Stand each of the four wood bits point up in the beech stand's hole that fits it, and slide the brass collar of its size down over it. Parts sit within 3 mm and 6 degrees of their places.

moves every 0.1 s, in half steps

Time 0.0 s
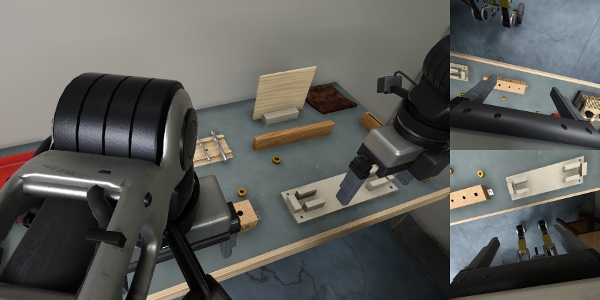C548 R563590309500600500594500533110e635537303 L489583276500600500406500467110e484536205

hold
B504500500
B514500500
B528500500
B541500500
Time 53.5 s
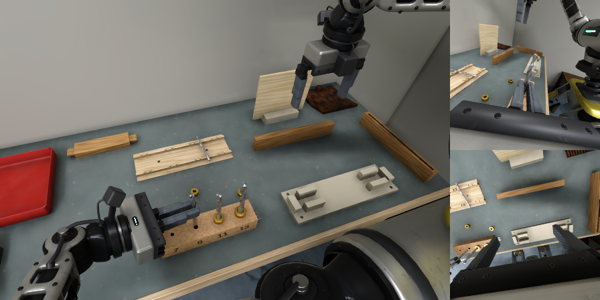C548 R556590368500600500594500533110e627532355 L490617315585520548549500413008e459575226

hold
hold
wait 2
L500502500
L499504502
L499508502
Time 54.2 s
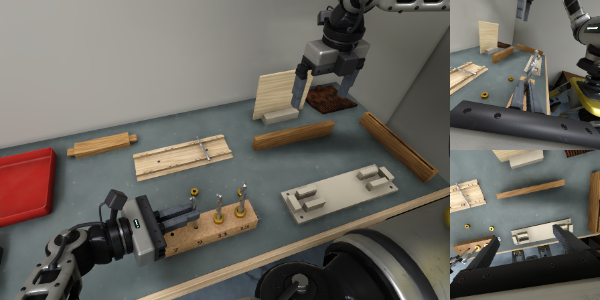C548 R556590368500600500594500533110e627532355 L490619315585521548549500413008e459576226

L500512500
L501512498
L500512500
L500512500
L500512500
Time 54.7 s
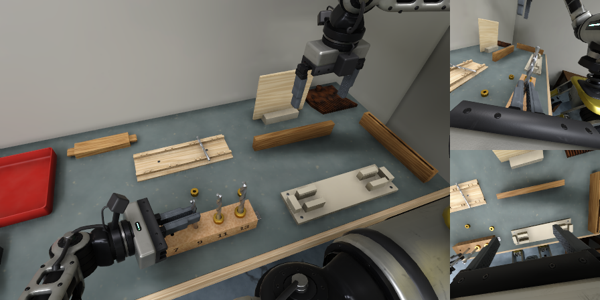C548 R556590368500600500594500533110e627532355 L490622315585520548549500413008e458576227

L500512500
L500512500
L500512500
L500512500
L500512500
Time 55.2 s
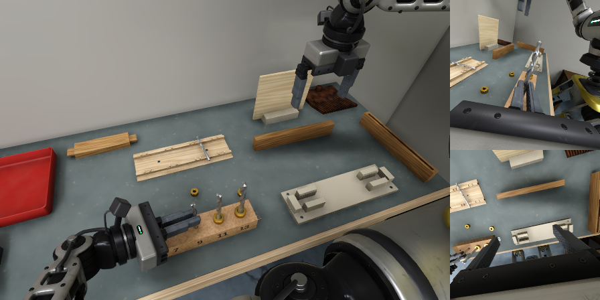C548 R556590368500600500594500533110e627532355 L490625315585520548549500413008e457577228

L500512500
L500512500
L500508500
hold
hold
L500504500500500500515
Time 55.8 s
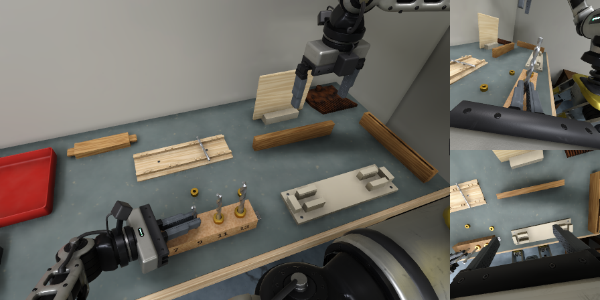C548 R556590368500600500594500533110e627532355 L490627315585520548549500413008e457578229

hold
hold
hold
L491496496
L475492487
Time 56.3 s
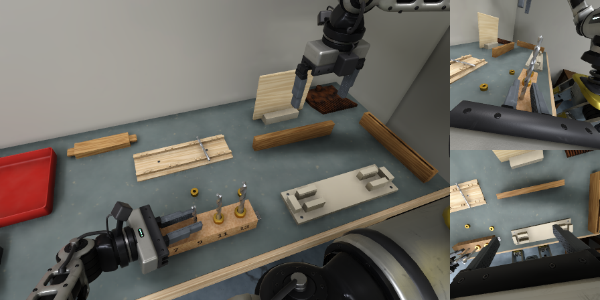C548 R556590368500600500594500533110e627532355 L490628315585520548549500413023e457578229

L456488483500502503500
L442484488499504504500
L459490519497510510500
L500504564494516515500
L536514597494522518500
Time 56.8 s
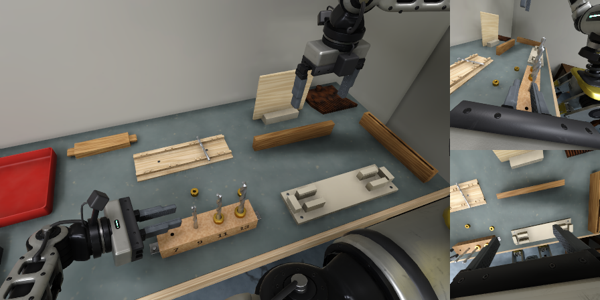C548 R556590367500600500594500533110e627532355 L480625316586526543544501410023e454580234

L550516605493522520500
L561518593494524523512
L578520574493528527500
L588520549493528527509
L586518528492524524500
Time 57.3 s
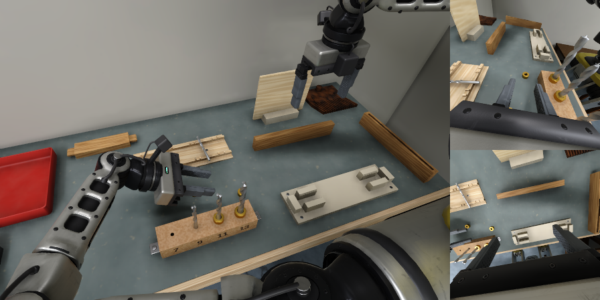C548 R556590368500600500594500533110e627532355 L499631340586548517519502402040e449590260

L569514513496518519500e500500554
L550510506498514513500e501496540
L528506503497508508500e501498523
L512504501e502504511
hold
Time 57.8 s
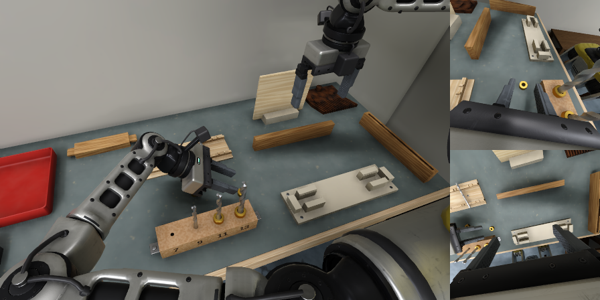C548 R556590368500600500594500533110e627533355 L511633342582557507508500400040e450591269

hold
hold
hold
L507510500
L517524500
L524534500
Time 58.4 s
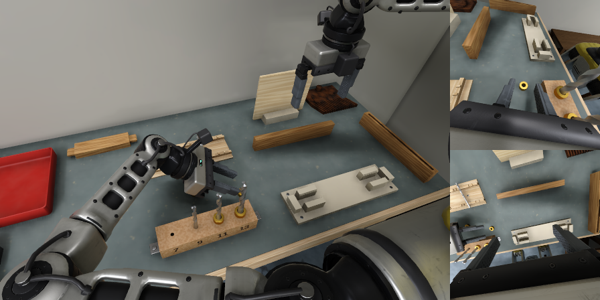C548 R556590368500600500594500533110e627533355 L512636342582557507508500400040e450592270

L524536500
L522530501
L516524502
L512518501
L507512500
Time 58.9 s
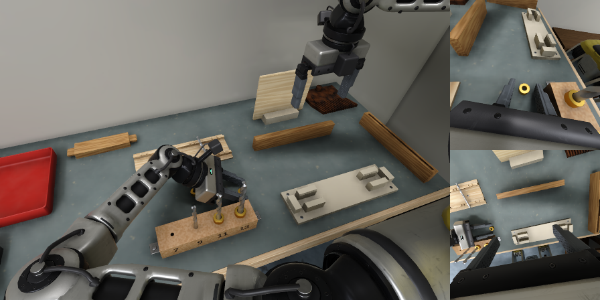C548 R556590368500600500594500533110e627533355 L517643343582557507508500400040e450595272

L504506501
hold
hold
L498500499500500500460
hold
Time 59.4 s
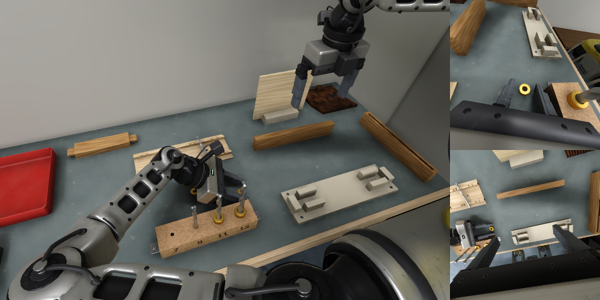C548 R556590368500600500594500533110e627533355 L518644343582557507508500400032e451595272

hold
hold
L500496500
L500482500
L498464499
L486442495499502502500
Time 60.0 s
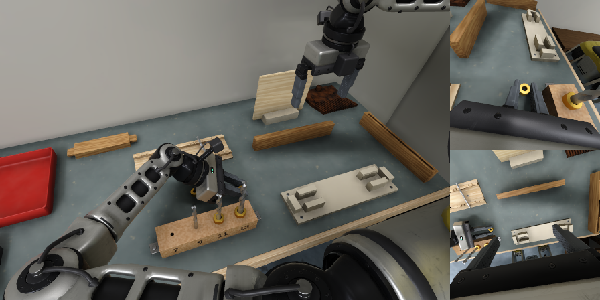C548 R556590368500600500594500533110e627533355 L518640342582557507508500400021e450594272

L472426487
L455418477499502502500
L443414469497504500500
L441412459496504502500
L445414453497504500500
